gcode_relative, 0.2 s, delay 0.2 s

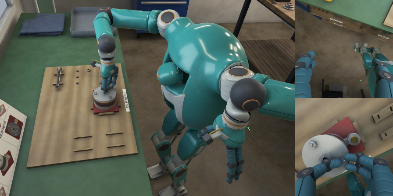R 366 -168 87, 1 1 -100, -69 -72 -1, 4, tips 0 -13 130, 12 9 131, -12 9 132. L 233 399 265, 1 0 -100, 0 -100 0, 126, tips 0 75 145, 12 -74 147, -12 -74 147. Base. Camera 602 619 822, -36 -62 -69, -90 43 7

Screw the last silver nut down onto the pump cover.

T1 G91 G1 X0.0 Y0.0 Z0.0 A0.0 B0.0 C0.0 S0.0
T1 M100 (thumb) 0.0 2.5 -1.1
T1 M100 (index) 0.0 -1.2 -0.9
T1 M100 (middle) 0.0 -1.7 -1.3
